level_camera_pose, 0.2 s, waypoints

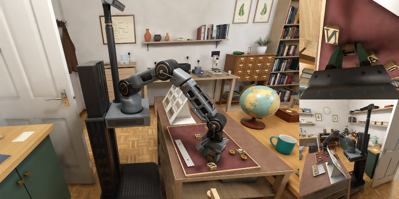R 290 538 555, 0 100 -1, -66 1 75, 41. Base. Camera 574, -1 38 93, 100 3 0
R572634389500600499434501575041 B500500500

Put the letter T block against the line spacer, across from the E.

R572634389500600499434501576027
